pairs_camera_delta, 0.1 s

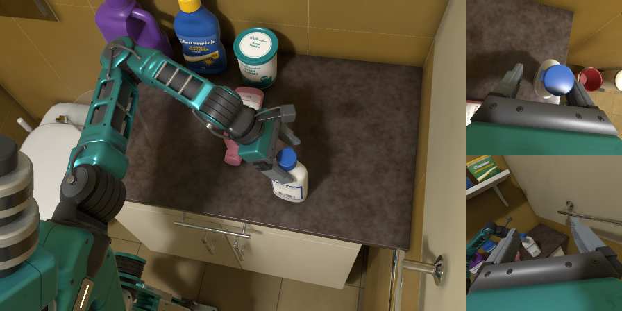R 13 284 602, 70 -65 30, 71 69 -16, 94. L 111 8 957, 63 44 64, -21 89 -40, 76. Camera 1045, -13 -44 -89

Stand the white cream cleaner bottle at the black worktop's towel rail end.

R: position x=+0 y=+0 z=+0 | L: position x=-1 y=+8 z=+16 rotation rx=-1.3 ry=+5.2 rz=-1.0
